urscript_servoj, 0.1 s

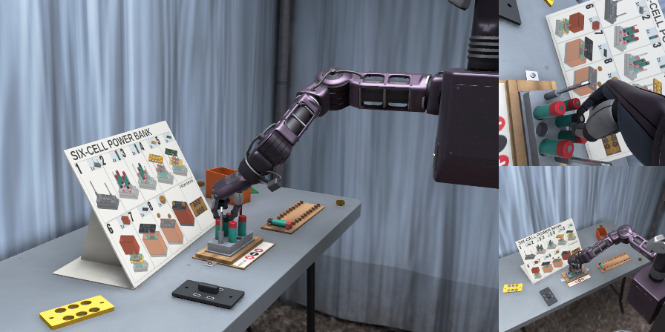R joints 93 5 -118 84 48 -56 68, 567 74 79, 16 -25 -96, 87 49 2, 6, tips 13 26 105, 13 53 105, 5 37 58, -8 35 51, -18 34 47. Torso joints 635. Base. Camera 98 1244 505, 32 -92 -23, -94 -34 3
servoj([1.6203, 0.0818, -2.0605, 1.4696, 0.8433, -0.9809, 1.1834])
rq_move(235)
set_thumb([0.013, 0.026, 0.105])
set_index([0.013, 0.053, 0.105])
set_middle([0.005, 0.037, 0.058])
set_ring([-0.008, 0.035, 0.051])
set_little([-0.018, 0.034, 0.047])
set_torso([0.635])
set_base([0.000, 0.000, 0.0000])

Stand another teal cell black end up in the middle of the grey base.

servoj([1.6225, 0.0815, -2.0593, 1.4701, 0.8466, -0.9819, 1.1813])
rq_move(230)
set_thumb([0.013, 0.024, 0.105])
set_index([0.013, 0.055, 0.105])
set_middle([0.005, 0.037, 0.059])
set_ring([-0.008, 0.034, 0.052])
